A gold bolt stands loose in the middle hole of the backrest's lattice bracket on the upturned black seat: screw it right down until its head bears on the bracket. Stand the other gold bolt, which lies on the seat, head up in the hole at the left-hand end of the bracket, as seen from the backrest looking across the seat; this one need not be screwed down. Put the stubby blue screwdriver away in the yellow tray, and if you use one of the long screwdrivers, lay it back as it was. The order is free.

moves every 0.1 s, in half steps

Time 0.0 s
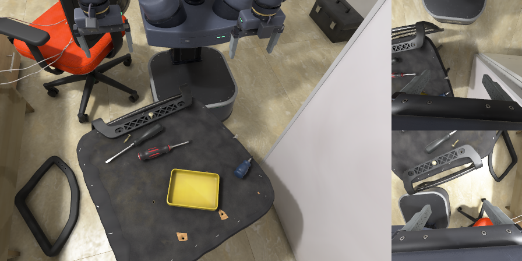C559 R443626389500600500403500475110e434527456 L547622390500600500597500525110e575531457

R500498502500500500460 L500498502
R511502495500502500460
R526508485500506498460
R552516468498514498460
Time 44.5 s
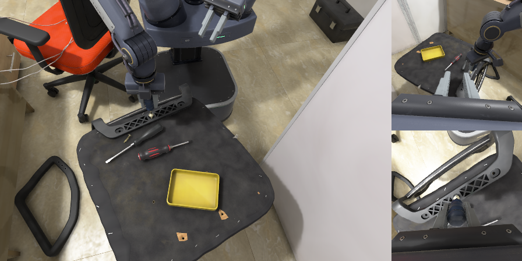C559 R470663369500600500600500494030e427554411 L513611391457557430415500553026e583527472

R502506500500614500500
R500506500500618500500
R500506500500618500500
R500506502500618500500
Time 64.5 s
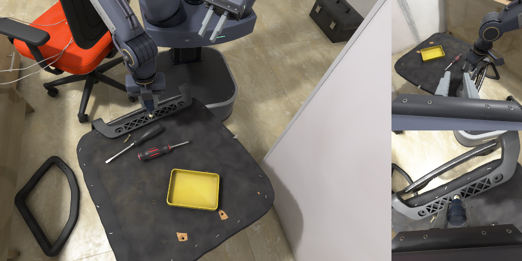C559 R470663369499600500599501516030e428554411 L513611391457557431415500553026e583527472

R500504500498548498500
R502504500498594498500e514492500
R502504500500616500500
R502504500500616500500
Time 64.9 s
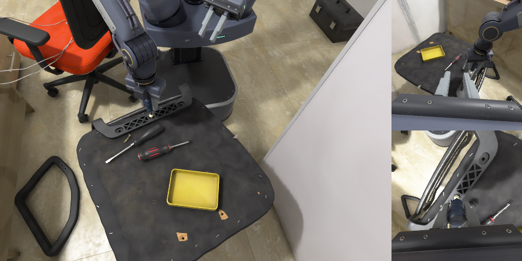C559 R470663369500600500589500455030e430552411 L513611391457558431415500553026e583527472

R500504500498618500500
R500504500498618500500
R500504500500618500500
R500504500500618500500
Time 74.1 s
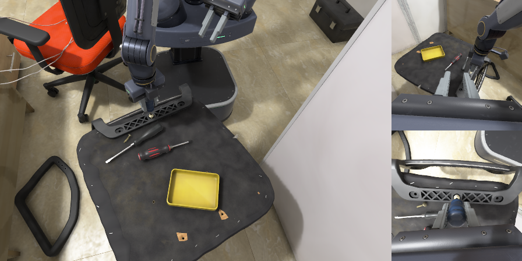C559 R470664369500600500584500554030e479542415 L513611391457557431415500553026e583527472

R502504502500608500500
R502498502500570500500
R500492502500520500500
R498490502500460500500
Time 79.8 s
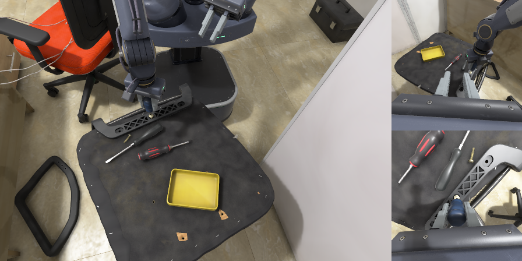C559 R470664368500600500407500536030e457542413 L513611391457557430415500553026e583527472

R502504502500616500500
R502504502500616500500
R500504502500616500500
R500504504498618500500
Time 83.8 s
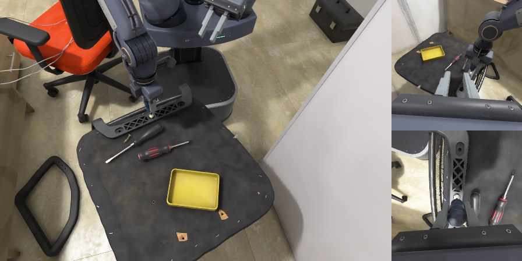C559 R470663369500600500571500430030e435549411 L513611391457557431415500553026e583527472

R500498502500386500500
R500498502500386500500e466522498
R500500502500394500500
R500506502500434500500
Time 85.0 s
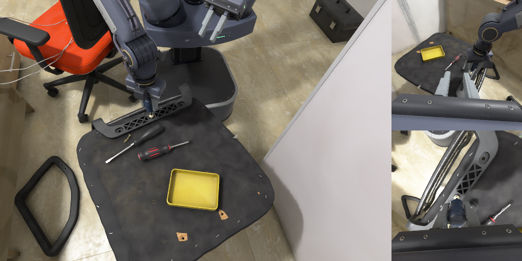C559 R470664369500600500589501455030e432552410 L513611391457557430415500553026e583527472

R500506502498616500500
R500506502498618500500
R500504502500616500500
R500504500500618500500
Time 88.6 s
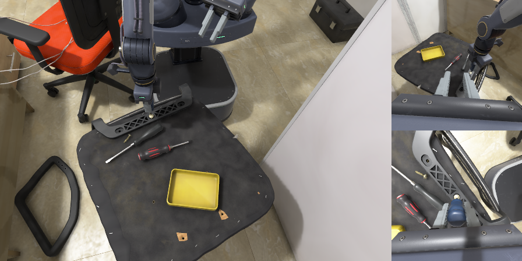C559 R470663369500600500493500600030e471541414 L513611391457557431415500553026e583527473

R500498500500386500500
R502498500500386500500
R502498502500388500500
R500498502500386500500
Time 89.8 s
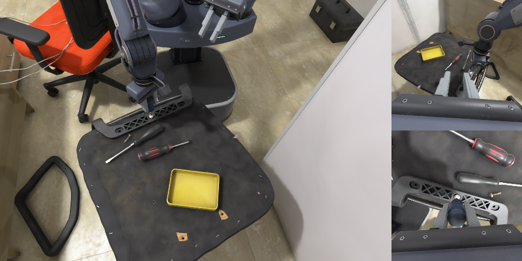C559 R470663368500600500447500415030e446544412 L513611391457557431415500553026e583527473

R500498502500388500500
R502498502500388500500
R502498502500388500500
R500500502500384500500
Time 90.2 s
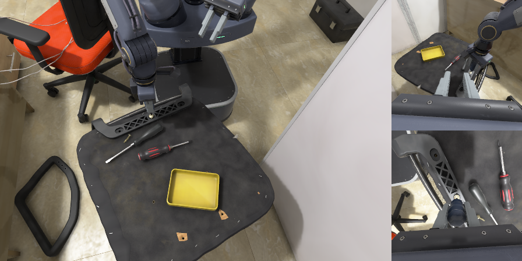C559 R470663369500600500527500404030e440546412 L513611391457557431415500553026e583527473

R500500502500386500500
R500498504500384500500
R500498504500388500500
R500498502500388500500
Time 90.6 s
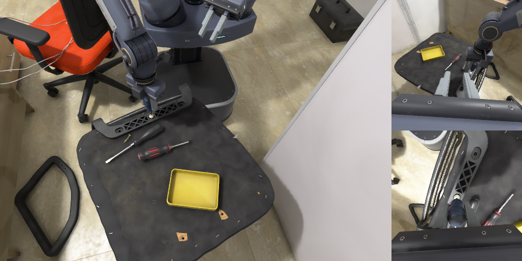C559 R470663369500600500589500455030e434550411 L513611391457557431415500553026e583527473

R500498500500388500500
R500500502500392500500
R500506502500430498500e476520495
R500510502
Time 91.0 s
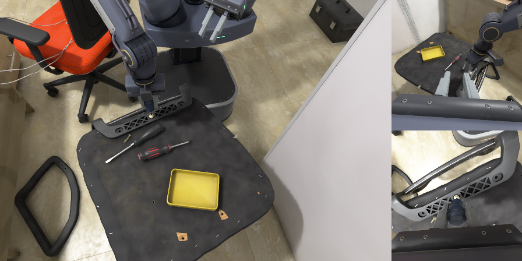C559 R470664369500600500599500516030e429553411 L513611391457558431415500553026e583527473

R500508500498496500500
hold
hold
R500506500500548500500
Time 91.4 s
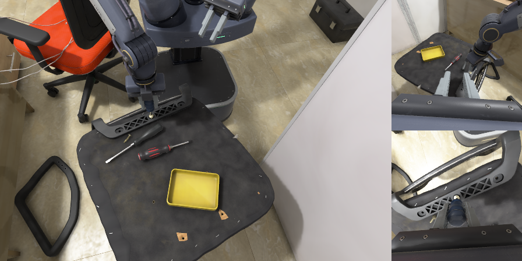C559 R470664369500600500599500513030e428554410 L513611391457557430415500553026e583527472

R502506500500594500500
R502506500498614500500
R502506500498618500500
R500506500498616500500
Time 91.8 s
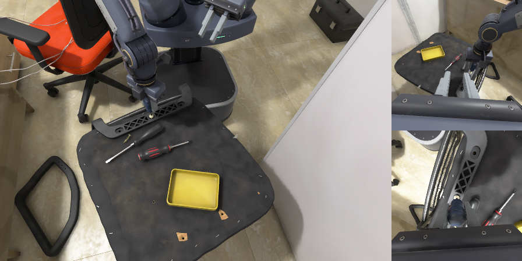C559 R470664369500600500578500437030e434550411 L513611391457557430415500553026e583527472

R500506500500616500500
R500506500500618500500
R500504502500620500500
R500504502498618500500
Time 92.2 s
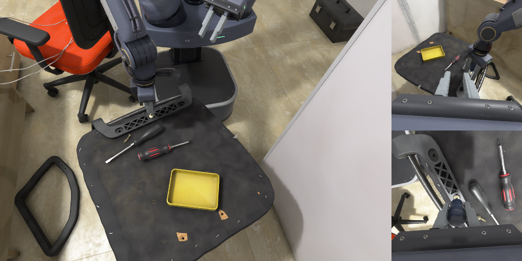C559 R470664368500600500506500400030e440547411 L513611391457557431415500553026e583528472

R500504502500616500500
R500504502500618500500
R500504502500616500500
R500504502500618500500
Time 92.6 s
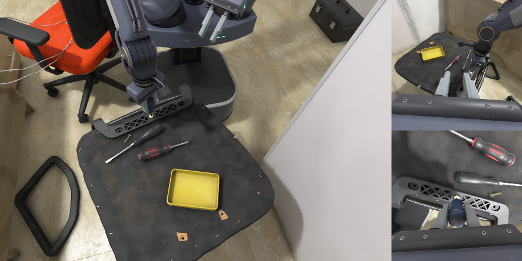C559 R470664368500600499429500429030e447544412 L513611391457557430415500553026e583527472

R500504502500620500500
R500504502500616500500
R500504502500616498500
R500504502500618498500
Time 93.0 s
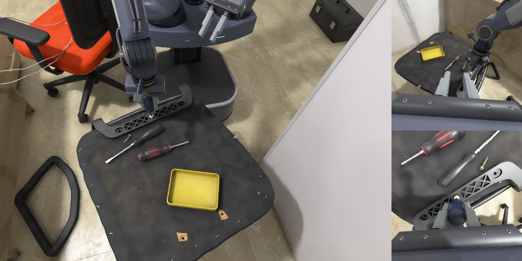C559 R470664368500600500400500505030e454542412 L513611391457557430415500553026e583527472

R500504502500616500500
R500504504500618500500
R500504504500620500500
R502506504500618500500
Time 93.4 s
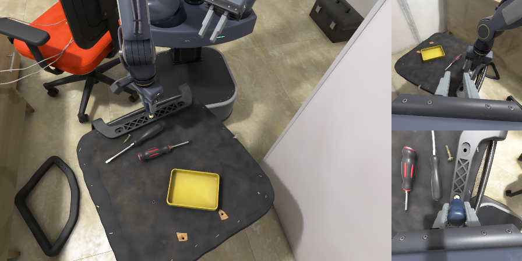C559 R470664368500600500437500578030e463541413 L513611391457557430415500553026e583527472

R502506504500618500500
R502506504500616498500e536504498
R502506502500620498500
R502506502500616500500
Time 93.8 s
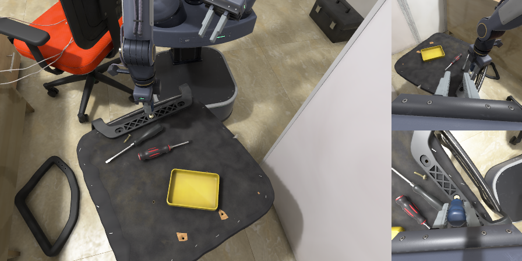C559 R470664369500600500515500599030e472541413 L513611391457557430415500553026e583527472

R502506502500618500500
R502506502498618500500
R502506502498616500500
R502506502500616500500
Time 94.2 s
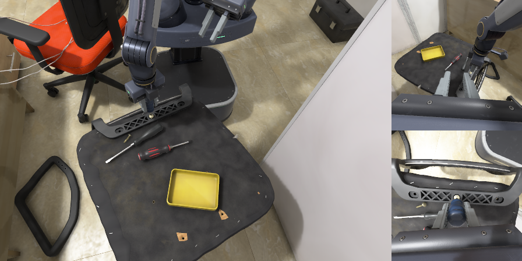C559 R470664369500600500584500555030e482543414 L513611391457557430415500553026e583527472

R502504502500612500500
R502498502500572500500
R502492502500520500500
R498492502500460500500
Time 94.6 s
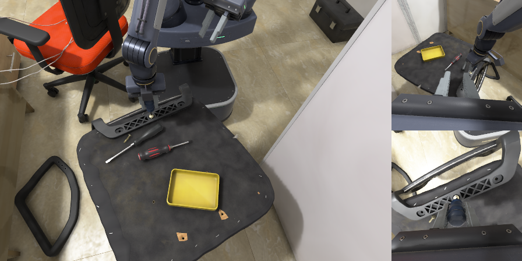C559 R470664369500600501598500521030e489545415 L513611391457557431415500553026e583527473

R498494500498412500500
R498496500498390500500
R500496500500386500500
R500498500500388500500
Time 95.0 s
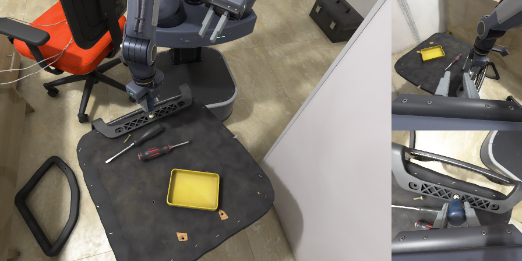C559 R470663369500600500553500585030e480542415 L513611391457557431415500553026e583527473

R500498500500386500500
R500498500500386500500e444494495
R500498500500386500500
R500498500500386500500
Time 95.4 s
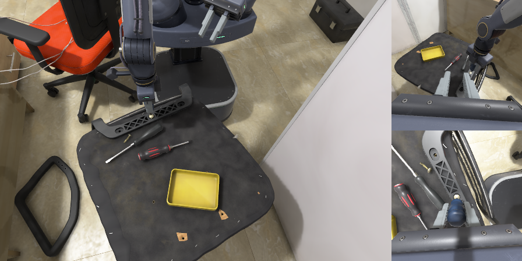C559 R470663368500600500473500596030e469541414 L513611391457557431415500553026e583527473

R500498500500386500500
R500500500500388500500
R500498500500386500500
R502498502500384500500
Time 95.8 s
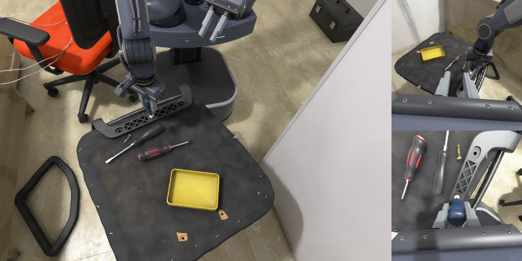C559 R470663368500600500410500544030e460541413 L513611391457557431415500553026e583527473

R502498502500386500500
R502500502500386500500
R500500502500388500500
R500498502500388500500
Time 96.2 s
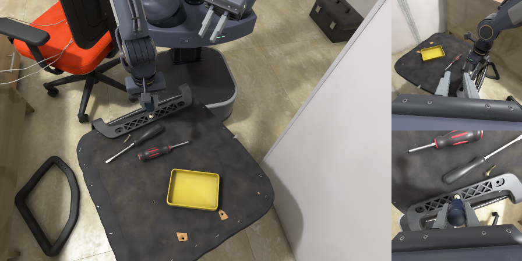C559 R470663368500600500407500464030e452542413 L513611391457557431415500553026e583527473

R502498502500386500500
R502498502500384500500
R502498500500388500500
R500498502500384500500
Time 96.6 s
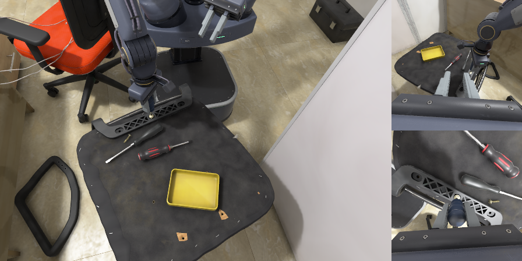C559 R470663368500600500465500406030e444545412 L513611391457557431415500553026e583527473

R500498502500386500500
R500498504498386500500
R500498502498386500500
R500498502500386500500
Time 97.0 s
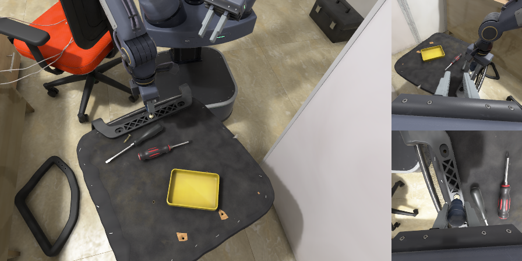C559 R470663369500600500546500411030e438547412 L513611391457557431415500553026e583527473

R500500502500386500500
R500500502500384500500
R500498502500386500500
R500498502500384500500
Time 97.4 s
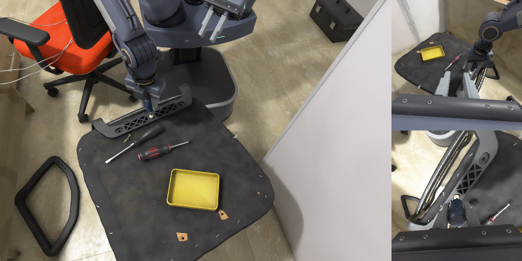C559 R470663369500600500597500476030e432551411 L513611391457557431415500553026e583527473

R500500502498392500500
R500506502498434500500
R500510502500474500500
R502508502
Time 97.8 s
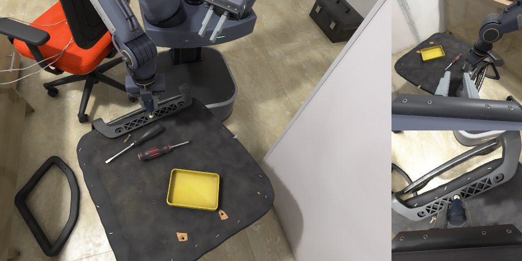C559 R470664369500600500599500516030e429553410 L513611391457557430415500553026e583527473

hold
hold
R502506502500548500500
R502506502500594500500
R502506502500614500500
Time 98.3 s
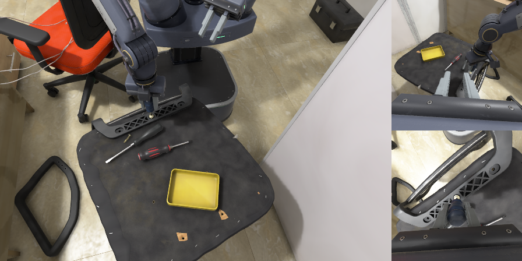C559 R470664369499600500599501485030e431552410 L513611391457557430415500553026e583527472

R502504500500618498500
R502504500500616498500
R502504500500618500500
R502504502498618500500
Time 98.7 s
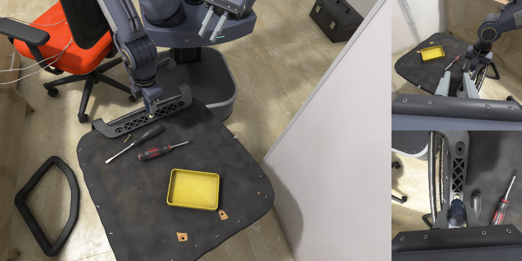C559 R470664369500600500555500416030e437549411 L513611391457557431415500553026e583527472

R502504502498618500500
R500504500500616500500
R500504500500616498500
R500504500500616498500
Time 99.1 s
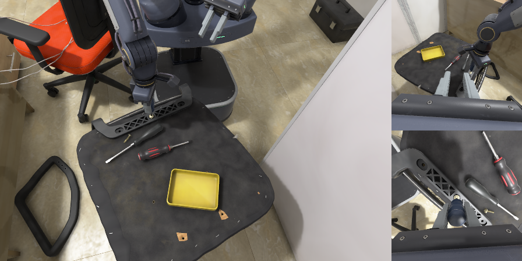C559 R470664368500600500475500403030e444546411 L513611391457557430415500553026e583527472

R500504502500618500500
R500504502500618500500
R500504502500618500500
R500504502500616500500
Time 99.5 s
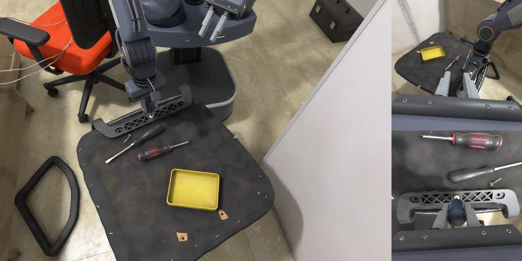C559 R470664368500600500411500455030e451543412 L513611391457557430415500553026e583527472

R500504502500616500500
R500504502500616500500
R500504502500620500500
R500504502500620500500e536498500
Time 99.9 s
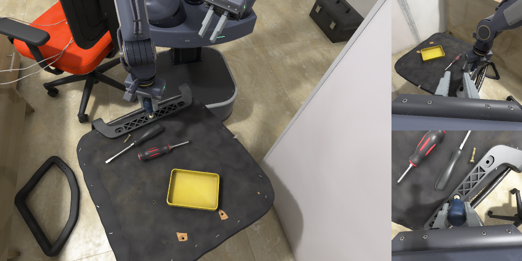C559 R470664368500600500406500535030e459542412 L513611391457557430415500553026e583527472

R500504502500618500500
R500504502500616500500
R500504504498616500500
R500504504498618500500
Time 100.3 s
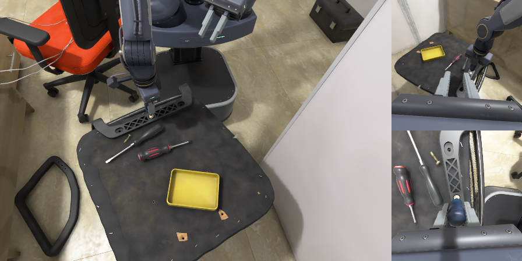C559 R470664368500600500464500593030e467541413 L513611391457557430415500553026e583527473

R502504502500618500500
R502504502500618500500
R502504502500618500500
R502504502500618500500
